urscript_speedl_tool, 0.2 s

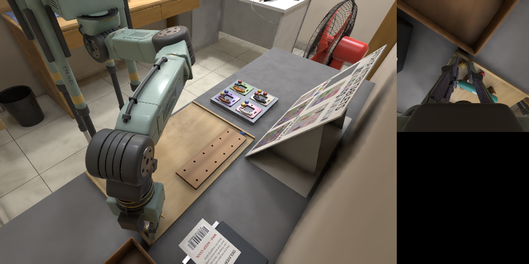R -95 484 178, 0 100 0, -99 0 16, 19. Base. Camera 520, 2 72 69, 100 -3 0

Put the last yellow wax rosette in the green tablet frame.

speedl(in_tool([0.000, 0.000, 0.000, 0.00, 0.00, 0.00]), a=5)
rq_move(231)
set_base([0.000, 0.000, 0.00])
